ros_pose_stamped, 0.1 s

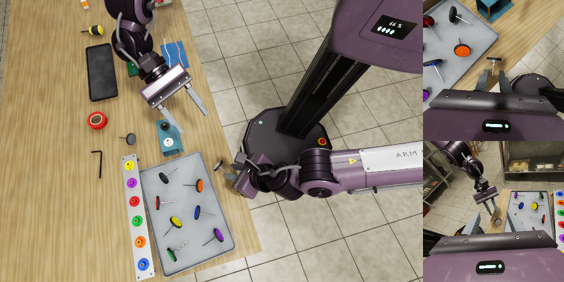R 399 -376 226, 38 76 -52, 84 -52 -15, 61. L 438 -248 49, -14 -56 -82, -97 23 1, 24. Camera 618 -242 703, -36 -14 -92, -34 94 -1
right_pose: {position: {x: 0.3995, y: -0.3758, z: 0.2258}, orientation: {x: -0.779, y: -0.390, z: -0.393, w: 0.294}}
right_gripper: {position: 0.0607}
left_pose: {position: {x: 0.4376, y: -0.2484, z: 0.0494}, orientation: {x: 0.593, y: -0.747, z: 0.184, w: 0.237}}
left_gripper: {position: 0.0240}

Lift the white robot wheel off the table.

right_pose: {position: {x: 0.3995, y: -0.3755, z: 0.2259}, orientation: {x: -0.779, y: -0.390, z: -0.393, w: 0.294}}
left_pose: {position: {x: 0.4351, y: -0.2602, z: 0.0324}, orientation: {x: 0.594, y: -0.747, z: 0.186, w: 0.236}}
